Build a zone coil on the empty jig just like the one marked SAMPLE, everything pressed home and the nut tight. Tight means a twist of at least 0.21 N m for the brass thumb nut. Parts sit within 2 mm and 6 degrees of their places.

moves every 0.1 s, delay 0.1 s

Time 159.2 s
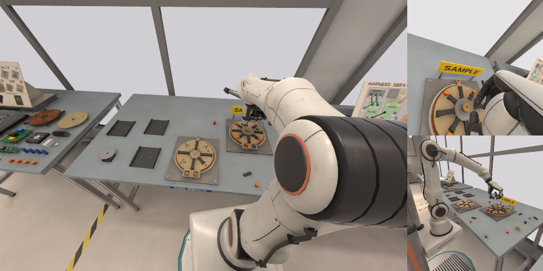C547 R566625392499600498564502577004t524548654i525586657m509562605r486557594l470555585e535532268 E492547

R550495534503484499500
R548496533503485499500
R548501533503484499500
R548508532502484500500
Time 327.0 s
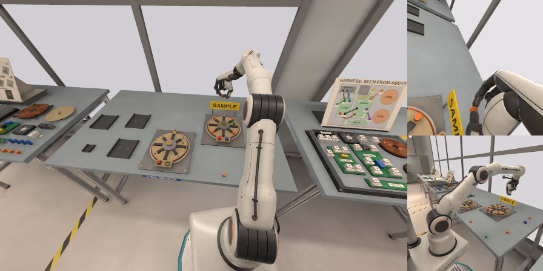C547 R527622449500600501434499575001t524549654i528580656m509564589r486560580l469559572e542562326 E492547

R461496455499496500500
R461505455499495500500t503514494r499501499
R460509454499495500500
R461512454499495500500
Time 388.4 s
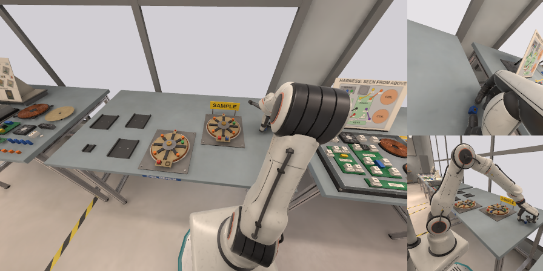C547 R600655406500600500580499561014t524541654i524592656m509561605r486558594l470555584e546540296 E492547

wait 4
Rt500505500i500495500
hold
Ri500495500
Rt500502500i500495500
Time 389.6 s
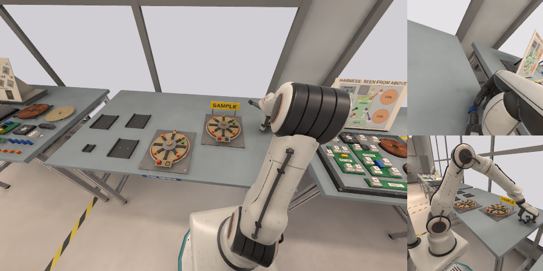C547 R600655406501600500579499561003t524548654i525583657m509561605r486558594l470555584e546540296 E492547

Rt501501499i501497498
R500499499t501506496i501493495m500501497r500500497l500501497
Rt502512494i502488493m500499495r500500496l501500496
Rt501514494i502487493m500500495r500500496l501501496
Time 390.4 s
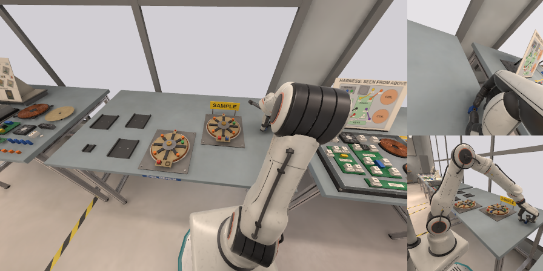C547 R600655405501600500580499561000t525549654i527581657m509561596r486557587l470557578e546540296 E492547

Rm500500496r500501496l500501497
R500498499m500501496r499501496l500501497
R500496499
R495492497m500502498r499501497l500501498
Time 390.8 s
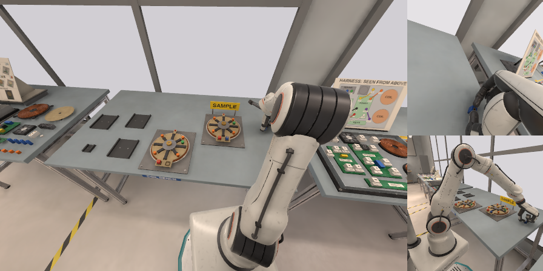C547 R600654405501600500579499561000t525549654i527581657m509562592r486559582l469558574e546540296 E492547

R487486493500498500500
R474481487500496500500m500501499r500502498
R458478480500494500500
R448478476500492500500
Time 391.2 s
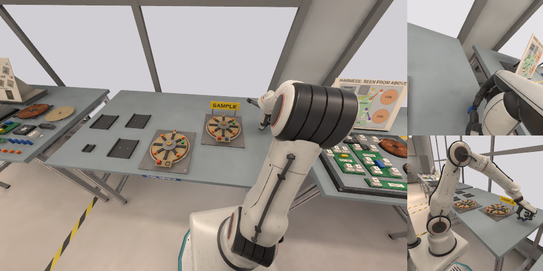C547 R594649403501600501578499563001t525549654i527581657m509564590r486560580l469559572e543538290 E492547

R444479474499491501500
R443481473499491501500
R444482473499491501500
R443483473499491502500
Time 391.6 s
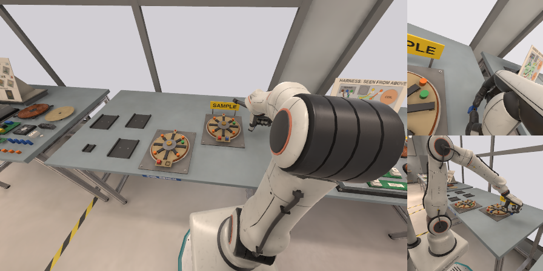C547 R568639391502600502568497573001t525549654i527581657m509564589r486561579l469559572e534532267 E492547

R442484475498491502500
R440487480498490502500
R439491489498490502500
R437495495498490502500
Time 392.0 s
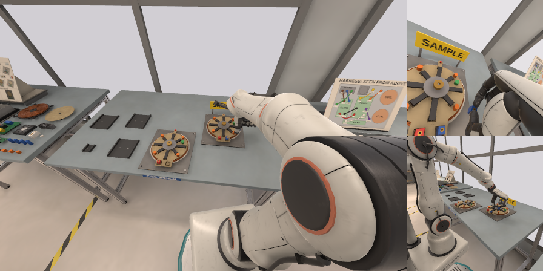C547 R543633381502600502558497582001t525549654i527581657m509564589r486561579l469559572e534532254 E492547

R435499497498490502500
R435501495499490502500
R435502492499491502500
R436502488499491502500
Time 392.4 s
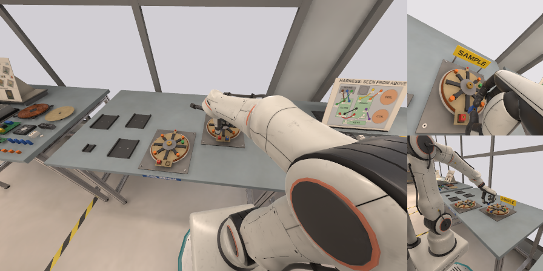C547 R516632379502600501546498589001t525549654i527581657m509564589r486561579l469559572e535532256 E492547

R437503485499491502500
R438504481499491502500
R440505477499491502500
R443506471499492502500
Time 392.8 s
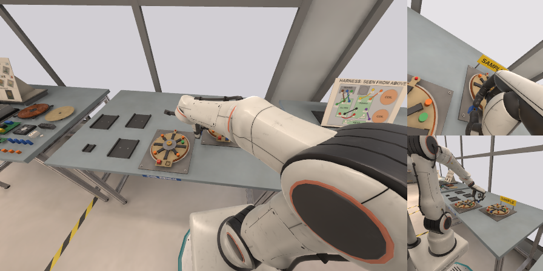C547 R489634372502600501534498594001t525549654i527581657m509564589r486561579l469559572e535532259 E492547

R447506465499492502500
R452507459499492502500
R457509453498491502500
R463512451498491501500
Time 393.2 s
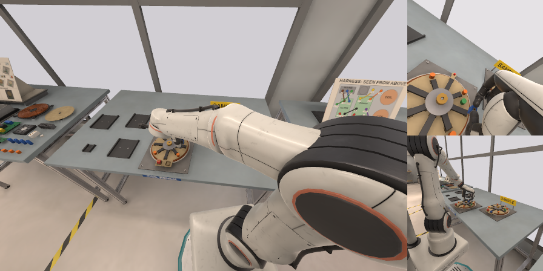C547 R467637356501600502523498597001t525550654i527581657m509564589r486561579l469559572e535532259 E492547

R470515455498493501500
R479516465498494501500
R488514478
R495510489498498502500
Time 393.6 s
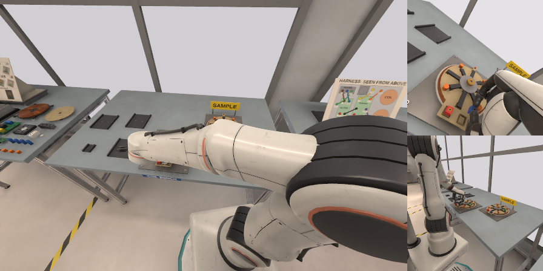C547 R455643339501600502514498599001t525549654i527581657m509564589r486561579l469559572e535532260 E492547

hold
hold
hold
hold
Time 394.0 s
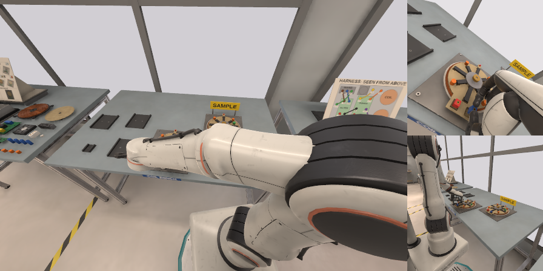C547 R454645337499600500513500599001t525549654i527581657m509564589r486561579l469559572e535532260 E492547

hold
R502500500
hold
hold
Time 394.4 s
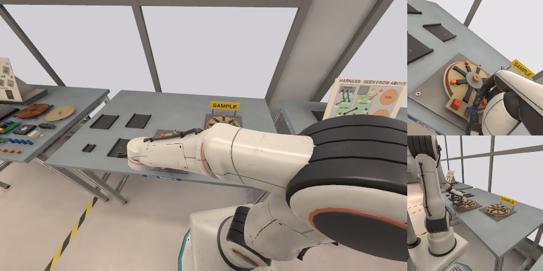C547 R455645337499600500513500599001t525549654i527581657m509564589r486561579l469559572e535532260 E492547

hold
R501501500
R501502500500500499500
R502503500
R501504500
R501505500
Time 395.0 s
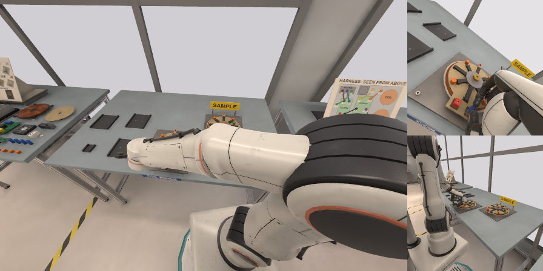C547 R455646337500600500513500599001t525549654i527581657m509564589r486561579l469559572e534532260 E492547

R501505500
R501504500
R501504500
R501503500
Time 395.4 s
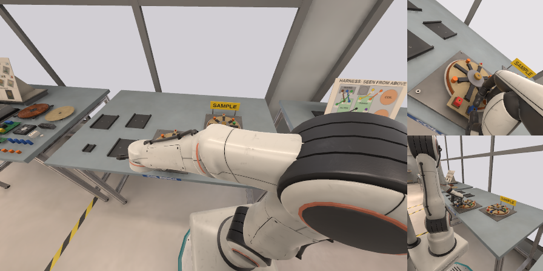C547 R455648337500600500513500599001t525549654i527581657m509564589r486561579l469559572e533532261 E492547

R501504500
hold
R502503500
R502502500
R502500500
R502499500
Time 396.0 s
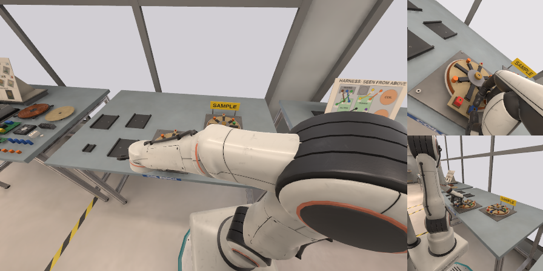C547 R455649337500600500513500599002t525549654i527581657m509564589r486561579l469559572e533532261 E492547

R502498500t503515494
hold
R501498500
hold
hold
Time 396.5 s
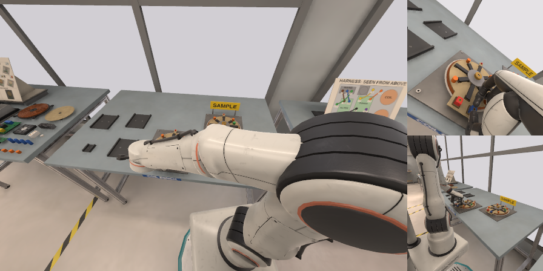C547 R455648337500600500513500599001t525550655i527581657m509564589r486561579l469559572e533532261 E492547

Rt501507496i500493496
Rt500500499i500499500
Rt500499500i500501500
R502498500500500500500t500498500i500502500
R501496500t500498500i500502499
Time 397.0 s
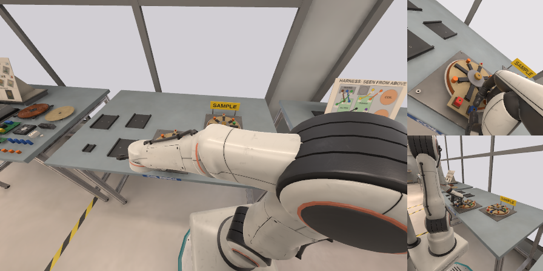C547 R455648337501600500513500599004t525548655i527582657m509564589r486561579l469559572e533532261 E492547

R501493500t500497500i500503500
R501490500t500493500i499509500m500499506r500500504l501497503
R501487499t499488501i498513500m500499508r500498505l501496505
R501483500t497485505i497516501m499500508r500497510l501498508
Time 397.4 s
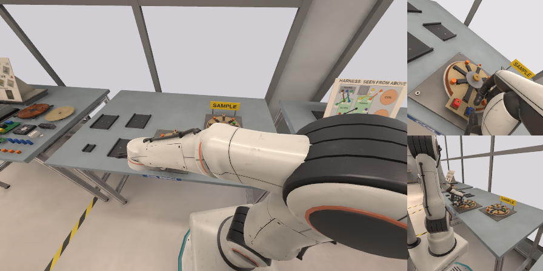C547 R455644337500600500513500599016t525540655i526592657m509563595r486560583l469556575e535532260 E492547

R501477501t494486512i496513508m499500508l501499506
R503469503t495493507m500499507r500500505l501499504
R505462506t497498503i498505506m500499505r500500503l500500502
R509457511t499500500r500500503l500500503
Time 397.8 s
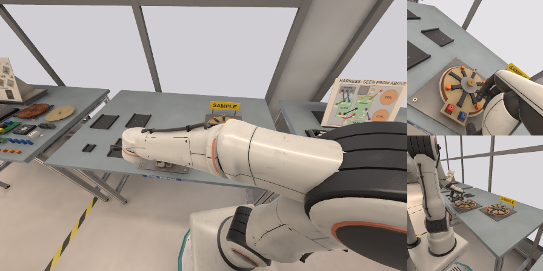C547 R456631338500600500513500599035t519528664i521606665m509562604r486558591l470555582e541532257 E492547

R512457516i500501501m500500501
R511465515t502499501m500500501r500500502
R508474511500500499500
R505486506t502499500
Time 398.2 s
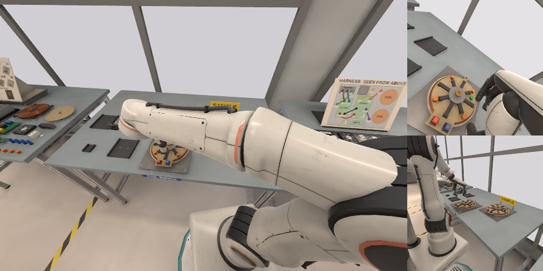C547 R460616344500600500512500599036t520527665i521607666m509562605r486558594l469555584e544532254 E492547

hold
hold
hold
hold
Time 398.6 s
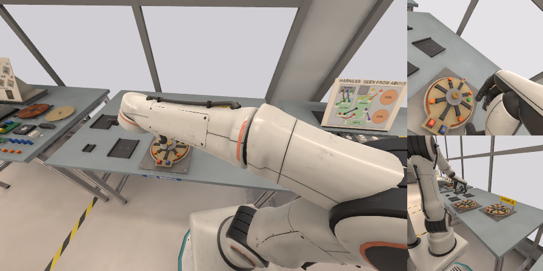C547 R460615345501600500513500599037t521526665i521607666m509562605r486558594l469555584e544532253 E492547

hold
hold
hold
hold
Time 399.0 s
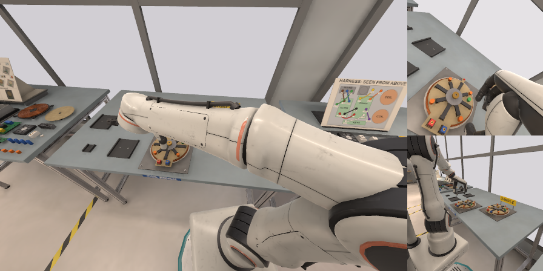C547 R460615345501600500513500599037t521526665i521607666m509562605r486558594l469555584e544532254 E492547

hold
hold
hold
hold
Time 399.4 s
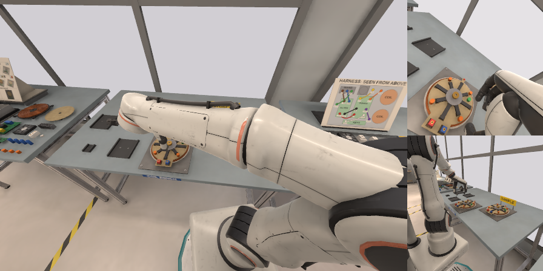C547 R460615345501600500513500599037t521526665i521607666m509562605r486558594l469555584e544532254 E492547

done
